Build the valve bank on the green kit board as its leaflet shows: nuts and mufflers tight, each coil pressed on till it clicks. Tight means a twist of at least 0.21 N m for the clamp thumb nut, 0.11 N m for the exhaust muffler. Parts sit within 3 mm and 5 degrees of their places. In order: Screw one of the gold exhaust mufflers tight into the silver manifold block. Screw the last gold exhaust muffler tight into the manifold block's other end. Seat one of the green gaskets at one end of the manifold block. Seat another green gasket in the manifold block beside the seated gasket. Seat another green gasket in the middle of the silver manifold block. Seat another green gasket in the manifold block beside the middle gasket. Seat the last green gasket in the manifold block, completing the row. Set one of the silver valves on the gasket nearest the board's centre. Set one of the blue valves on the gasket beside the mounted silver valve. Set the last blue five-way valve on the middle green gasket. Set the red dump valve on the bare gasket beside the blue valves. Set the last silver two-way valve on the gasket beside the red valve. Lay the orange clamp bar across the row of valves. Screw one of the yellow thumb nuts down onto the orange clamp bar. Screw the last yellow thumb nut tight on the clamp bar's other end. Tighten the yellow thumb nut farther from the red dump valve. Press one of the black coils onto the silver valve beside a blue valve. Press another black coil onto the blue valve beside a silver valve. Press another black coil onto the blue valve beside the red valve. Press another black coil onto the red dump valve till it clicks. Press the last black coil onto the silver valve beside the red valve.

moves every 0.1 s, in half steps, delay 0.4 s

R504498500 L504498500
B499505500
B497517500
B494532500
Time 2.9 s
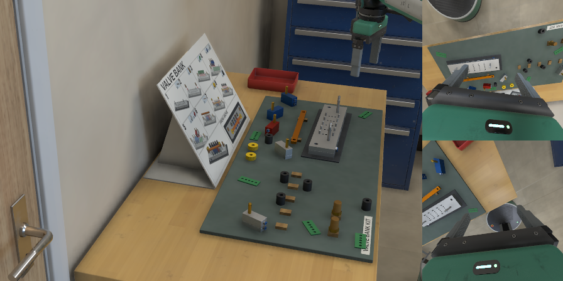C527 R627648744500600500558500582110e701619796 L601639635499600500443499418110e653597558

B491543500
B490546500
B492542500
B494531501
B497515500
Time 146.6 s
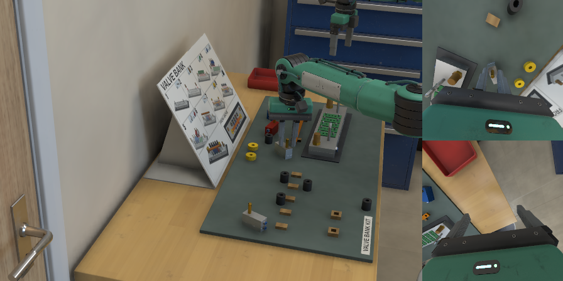C527 R613673763500600500558500582110e703626788 L555695633500600500400500501022e614634561

hold
hold
hold
L502494501
L502486501
L502472501
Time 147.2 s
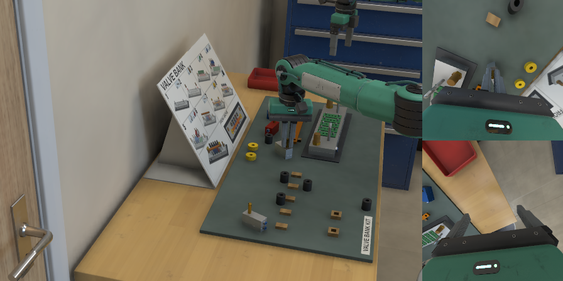C527 R613673764500600500558500582110e703626788 L555695633500600501400500501007e614634561

L503456499
L504458500e498486503
L504476500e497490505
Le497498505
hold
hold
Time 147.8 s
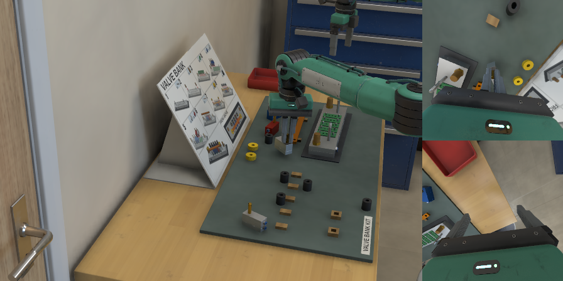C527 R613673764500600500558500582110e703626788 L555691633500600501400500501007e614633560

L502496501
L503494502499502502500
L505486503499510502500
L510478506500522500500
L520476513500548500500
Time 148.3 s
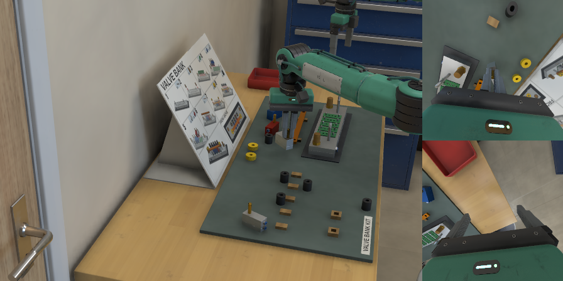C527 R613673764500600500558500582110e703625788 L555688633500600501400500501007e614632560

L530478524500574500500
L535480527500586500500e491492511
L537482528498590499500e494492510
L537484528499590502500e493496512
L538486530500590500500e493500512
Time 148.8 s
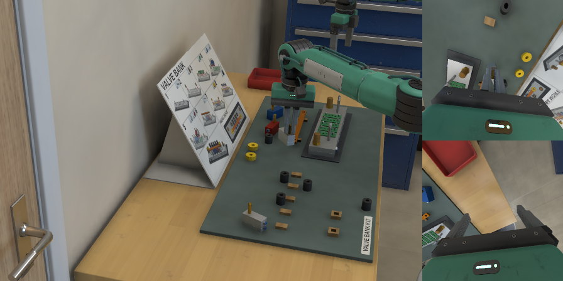C527 R613673764500600500558500582110e703625788 L556685634500600500401500513007e614631560

L537486528500590500500e491496511
L537484528500590500500
L537482528500590500500
L539484529500590500500
L539486529500590500500
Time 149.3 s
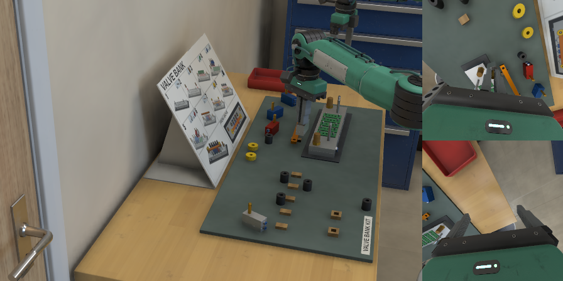C527 R613672764500600500558500582110e703625788 L566681642500600500447500585007e613630562

L539488529498590499500e488498518
L537498528498588499500e489496519
L534508526500578500500e491500516
L522524517501548498500
L510532508501518498500
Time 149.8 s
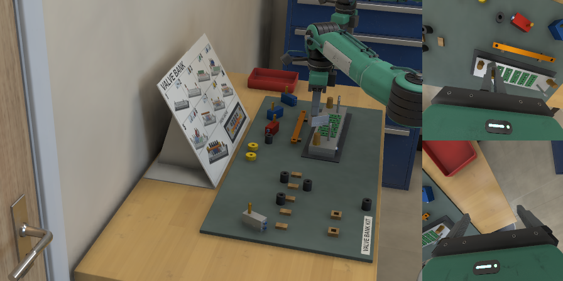C527 R613673764500600500558500582110e703625788 L575678649499600500527501596007e612629564

L503524502
L503508499
hold
hold
hold
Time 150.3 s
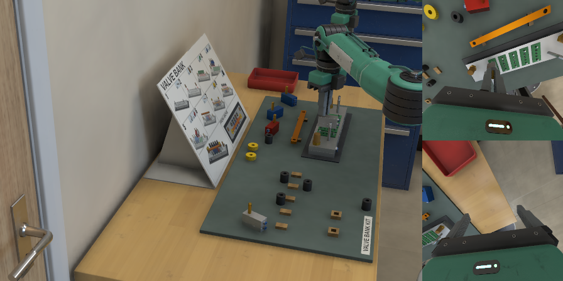C527 R613673764500600500558500582110e703625788 L582682655500600499573501568007e611630567

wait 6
L504500500499502502500
L504504500
L503506502
L502508501
L503512499
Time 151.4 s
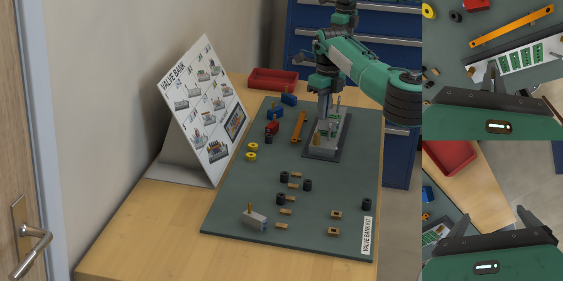C527 R613673764500600500558500582110e703625788 L582683654500600499573500568007e611631567

L503514499
L503508499
hold
hold
L504500500500500500540
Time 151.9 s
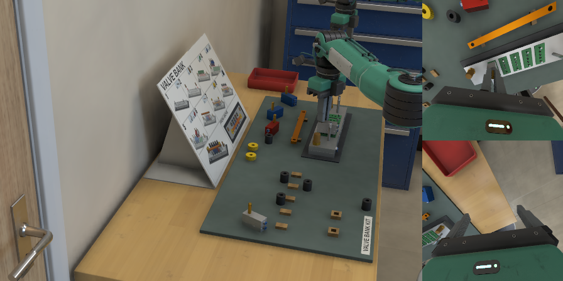C527 R613673764500600500558500582110e703625788 L582686655499600499574501568007e611631567

L504500500500500500540
L502498501499500502540
L502496501499500502531
hold
hold
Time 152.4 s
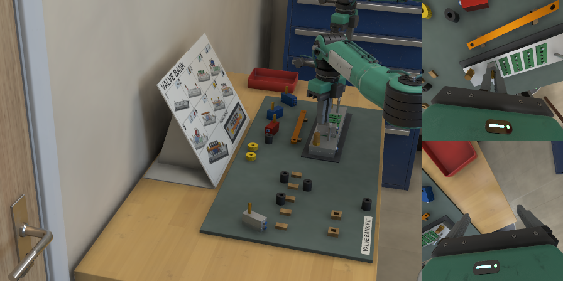C527 R613673764500600500558500582110e703625788 L582687654500600499574501568019e611632567

L501494507500496500500
L498488520500488500500
L493486546500472500500
L486490579500452500500
L481494604500436500500e463496599
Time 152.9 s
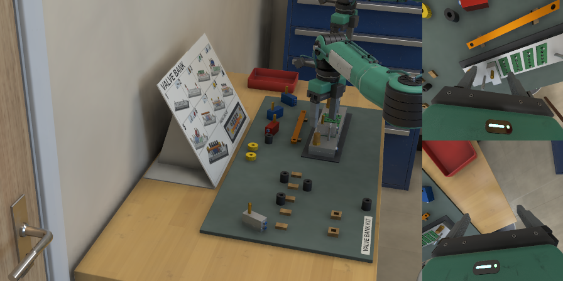C527 R613673764500600500558500582110e703625788 L582688655499600499574502568072e611632567

L481496613502432501500
L481496613501430503500
L482496611501430503500
L479496612502430501500
L479496612502430501500
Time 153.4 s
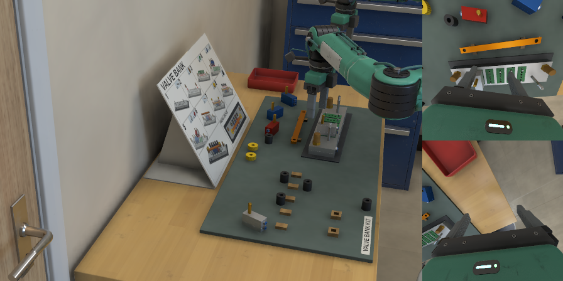C527 R613673764500600500558500582110e703625788 L578686670500600499547501588072e605632582

L479498612502432501500
L480498610501432503500e509498624
L481500599501440503500e514496618
L486504579501452503500e517498597
L491510550501468503500
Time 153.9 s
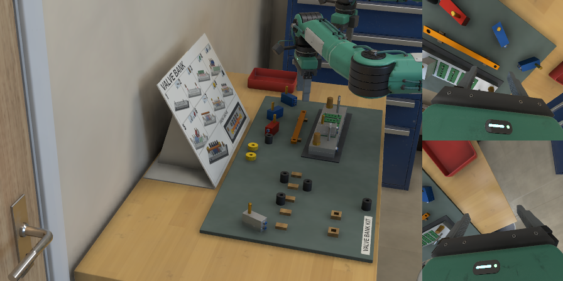C527 R613673763500600500558500582110e703625788 L572685700501600499485501599072e600632611

L495510520
L501508503
hold
hold
hold
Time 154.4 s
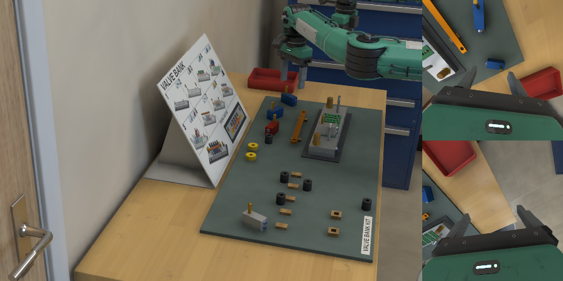C527 R613673764500600500558500582110e703625788 L568687722500600499442501581072e603632637

hold
hold
hold
hold
L501498498
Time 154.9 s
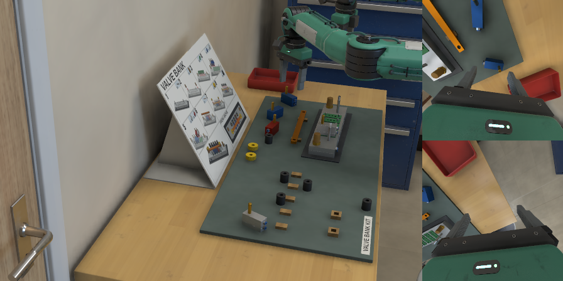C527 R613673764500600500558500582110e703625788 L567688723500600500440500580072e603633637

hold
L501500498
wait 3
L503504499
L503514499501500498500
L503530499
L501542498501498498500
L501548498
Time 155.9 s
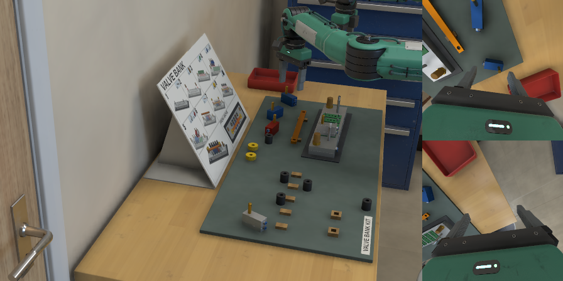C527 R613673764500600500558500582110e703625788 L567689723500600500440500580072e603633637

L503544499
L503534499
L503520499
L503508499
hold
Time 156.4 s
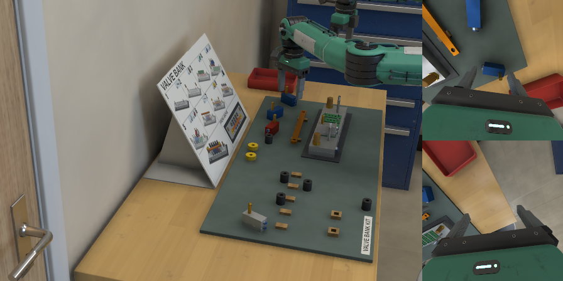C527 R613673764500600500558500582110e703625788 L567697723501600500439500579072e604638637

hold
L503498499500500500460
L501498498500500500460
L503498499500500500460
L503498499500500500490
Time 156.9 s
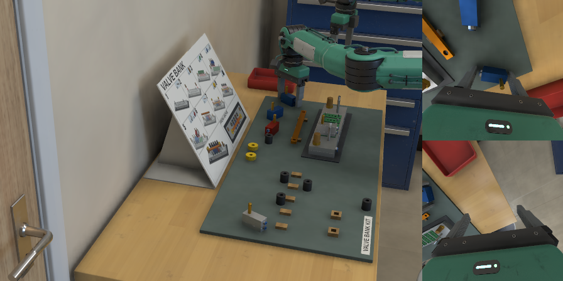C527 R613673764500600500558500582110e703625788 L567703723501600500439500579072e604641638

L503496499500500500490
L503490499500500500490
L503480499
L503464499
L501454498
L501466498
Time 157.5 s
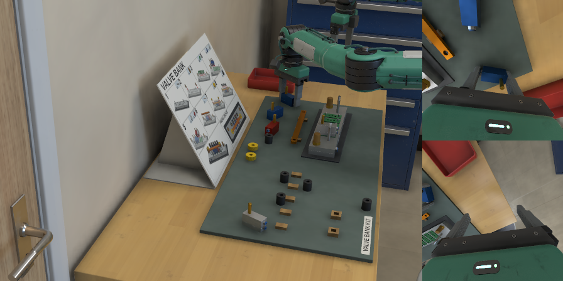C527 R613673764500600500558500582110e703625788 L567703723501600500439501579058e604641638

hold
L503498499
hold
L504496497
L507486488499498502500e497490496
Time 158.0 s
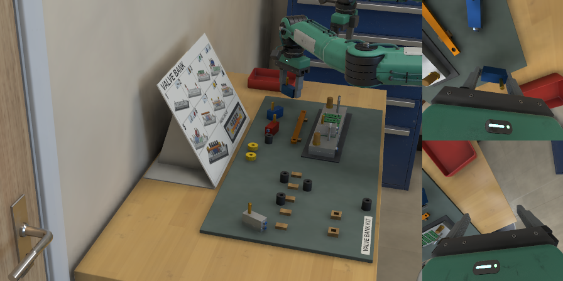C527 R613673764500600500558500582110e703625788 L567695723501600500439500579058e604637637

L510478474499492502500e494484474
L521476441500484500500
L532482410501474498500
L537486392501470498500
L539488389500468500500
L541490390498468499500
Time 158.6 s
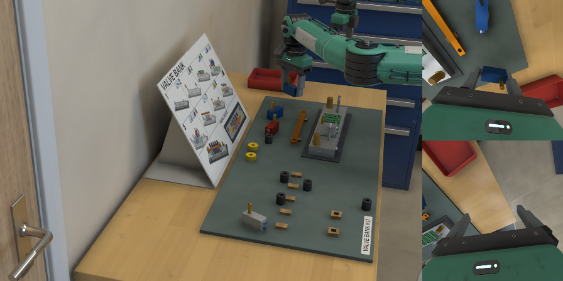C527 R613673764500600500558500582110e703625788 L568693721500600500437500578058e603635634

L540490392498468499500e509496393
L540490392499468497500e516494394
L540490392499468497500e522496395
L539492393498470499500e527494398
L535494400498472499500
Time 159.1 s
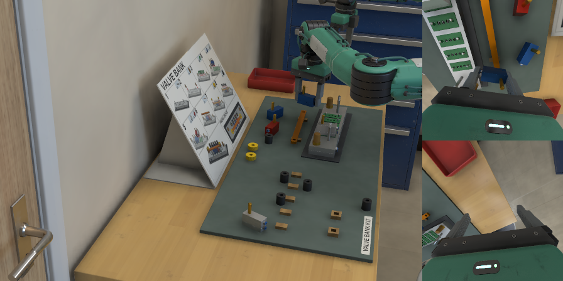C527 R613673764500600500558500582110e703625788 L578690691499600500417499556058e600635604

L527504428498480499500
L515512460498488499500
L508512486
hold
L503498499
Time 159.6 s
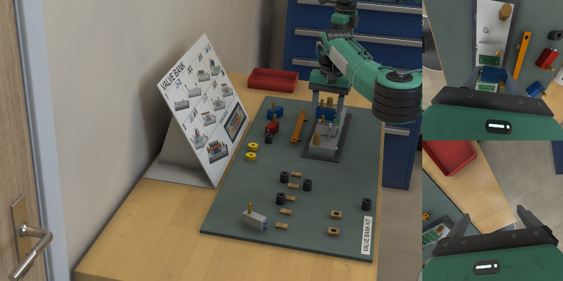C527 R613673763500600500558500582110e703625788 L587689664500600500405500532058e607633576

hold
hold
hold
hold
hold
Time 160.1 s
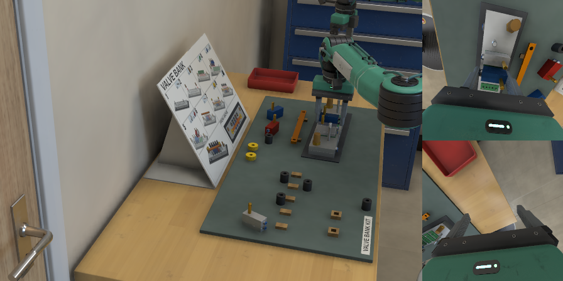C527 R613673764500600500558500582110e703625788 L588691661500600500404500529058e609634571

L503498502
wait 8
L503500502
L503502502
L504506500
L503508499
L503512499
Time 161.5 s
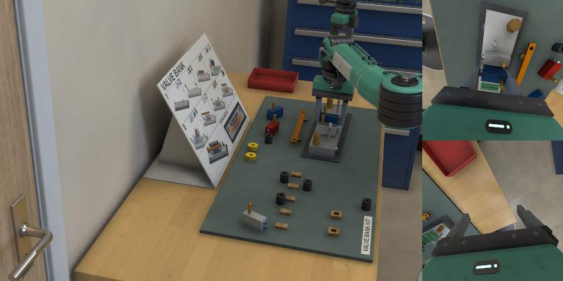C527 R613673764500600500558500582110e703625788 L588691661500600500404500529058e609634571

L502512501
L502508501
hold
hold
L503498499501498498515
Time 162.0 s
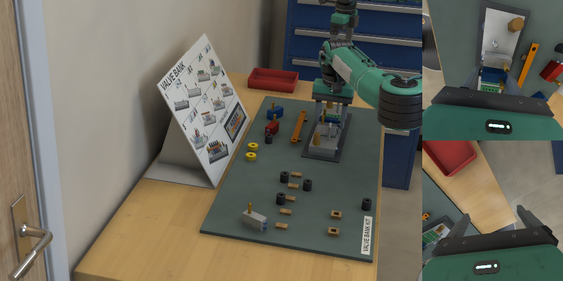C527 R613673763500600500558500582110e703625788 L588694661500600500404500529058e609635571

hold
L502498501500500500500
L503498502
L504488500
L503472499
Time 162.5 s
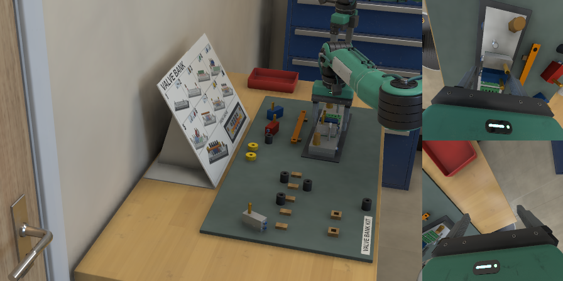C527 R613673764500600500558500582110e703625788 L588695661501600500404501528073e609636571

L502444501500496500500
L502414501500490500500
L489408515499476502500e489468519
L467430539499458502500
L444466563500444500500
